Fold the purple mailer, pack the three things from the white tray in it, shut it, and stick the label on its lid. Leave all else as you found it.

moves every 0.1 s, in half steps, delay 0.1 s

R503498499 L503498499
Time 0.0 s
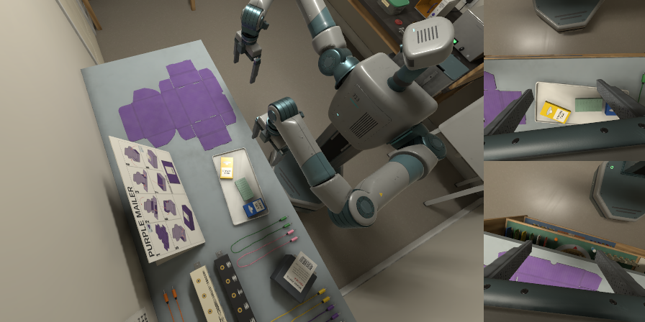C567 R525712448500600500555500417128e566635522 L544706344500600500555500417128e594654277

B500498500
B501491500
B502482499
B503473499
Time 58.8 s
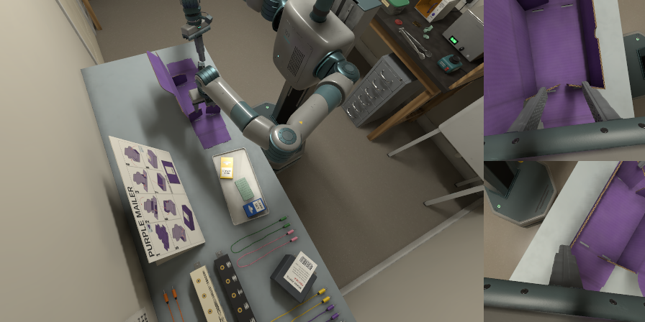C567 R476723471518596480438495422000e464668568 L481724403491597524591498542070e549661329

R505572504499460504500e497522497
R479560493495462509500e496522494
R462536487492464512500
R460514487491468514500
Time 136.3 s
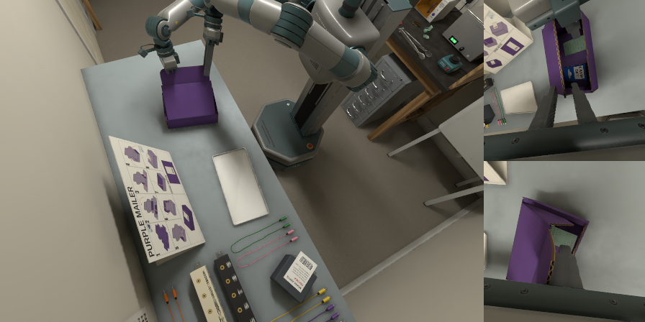C567 R448720418512595472460530586000e495656502 L482695426487584448481550585029e550615404

hold
hold
hold
hold
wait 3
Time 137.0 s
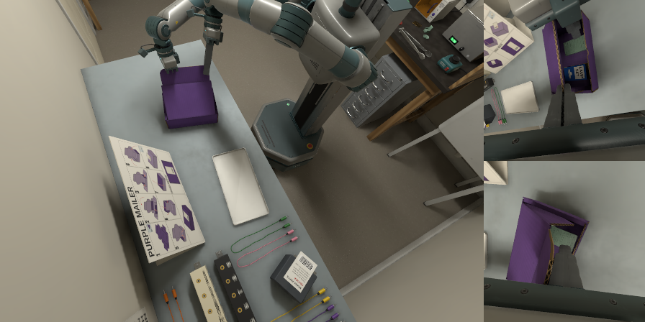C567 R448720418512595472460530586000e495656502 L482695425487584447481550585001e550615404

hold
R496490532
R489478566 L504500499500502500500
R480464592 L511500497500512500500
R480454599 L521500494499526502500
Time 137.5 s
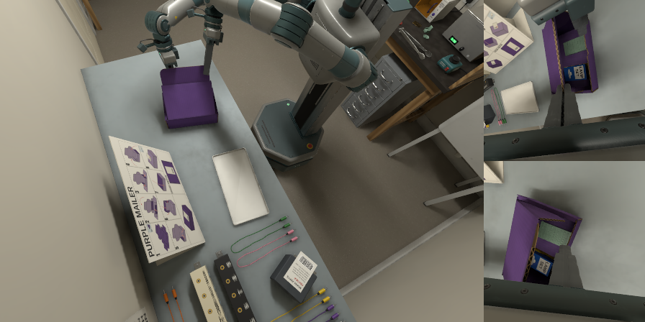C567 R446717427512595472460530587000e494654512 L482695426486584448483550585001e550615403

R477452600 L527498490499534502500
R474454597504500499500 L528498486499538502500
R470458597506502500500 L526498485500536500500e527480452
R465460598508502503500 L522498484500536500500
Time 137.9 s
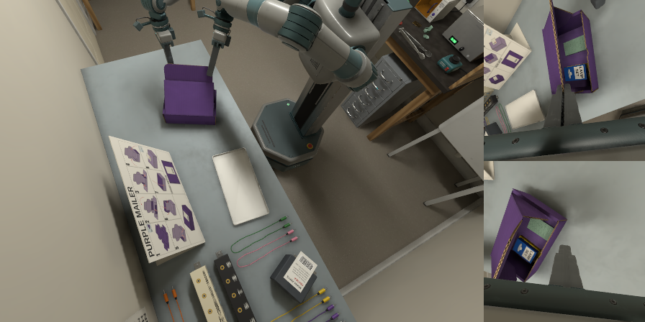C567 R441709445512596473460529587000e493650524 L486695424473583452503551586001e555610394

R462462601508502503500 L522498486500536500500
R466466596508502503500 L520498485500538500500
R478474564 L518498485500538500500
L515500482500536500500
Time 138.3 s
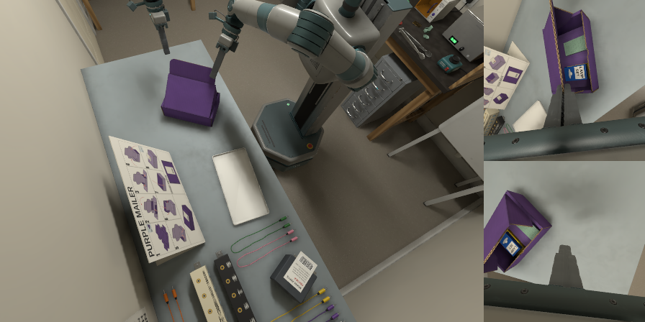C567 R435703462510597477461525589000e493647532 L489695421463584459523551583001e561607384

L515500482499536502500
L512500483501536503500
R503498499 L510500484502538501500
L508502484500538500500
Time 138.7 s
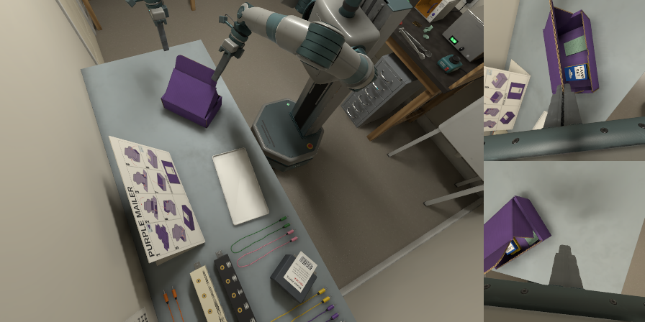C567 R435702463510597477461525589000e493646533 L491695418454583469542551575001e566608373

L507506485499538502500e527512446
L508510488497536503500e525514449
L508512490496536505500e523518451
L508514490496536505500e522524448
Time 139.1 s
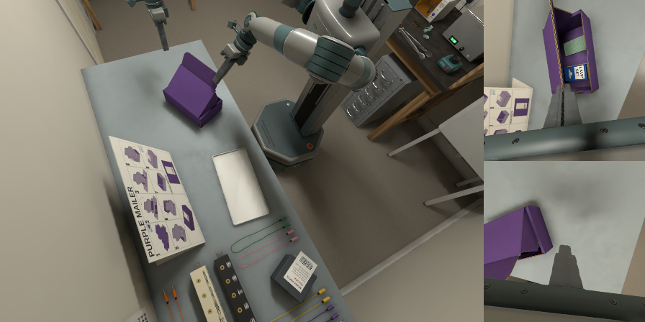C567 R435703463510597477461525589000e493646532 L492696416447582479557553562001e571609364

L506514489496536505500e522526448
L506516489498536506500e524528447
L504516489497536508500
L502516488497536508500
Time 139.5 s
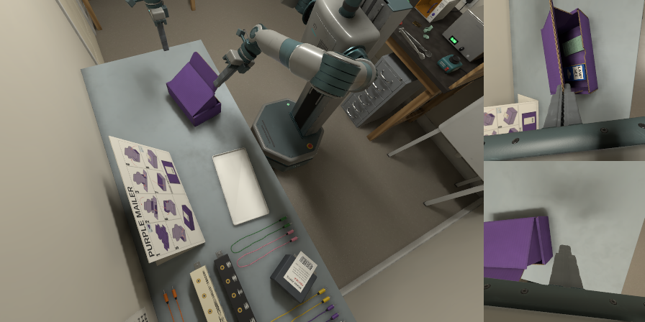C567 R435702463510597477461525589000e493646532 L493699414440579490568557546001e575613355

L503522491495532509500
L508530494494528511500
L515540501493518515500
L519544506494508517500
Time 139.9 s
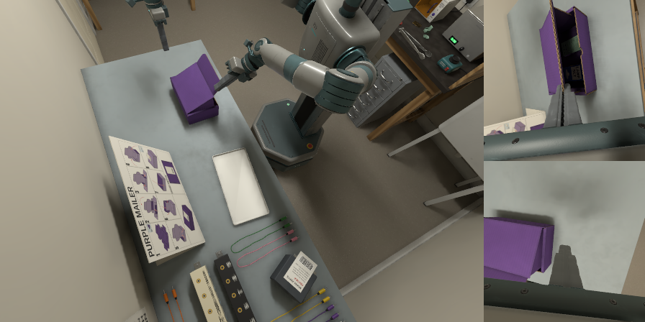C567 R435702462510597477461525589000e493646532 L494704413434575498571564531001e578619347

L515532507496502513500
hold
hold
hold
